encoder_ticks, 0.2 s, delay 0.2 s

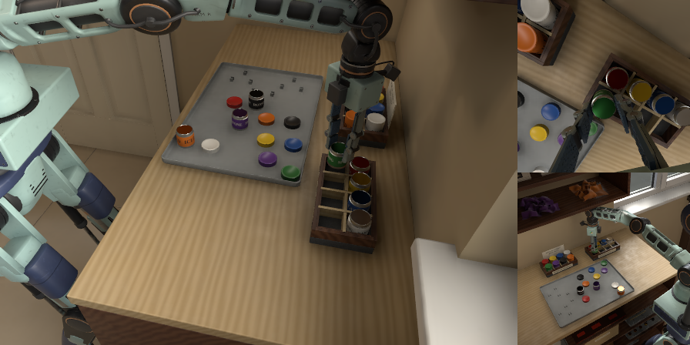R joints 1 72 30 33 -30 78 -25, 726 83 102, 1 0 -100, 65 -76 1, 42. Torso joints 401. Base. Camera 613 -589 637, -7 72 -69, 99 12 3
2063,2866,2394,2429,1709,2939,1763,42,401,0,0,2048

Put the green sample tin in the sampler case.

2066,2873,2392,2438,1709,2923,1764,32,401,0,0,2048
